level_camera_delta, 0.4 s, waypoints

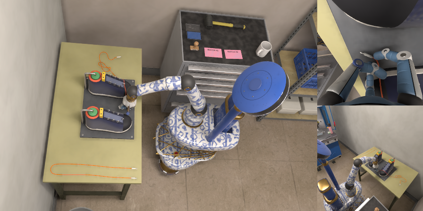R 118 1944 924, -6 100 5, -81 -8 59, 26, tips 0 28 103, 15 9 133, -15 9 132. Base. Camera 1962, 15 89 44, 99 -17 0

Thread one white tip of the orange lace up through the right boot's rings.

R501508499500501500501t500500498i501500500m500500500 B500500500
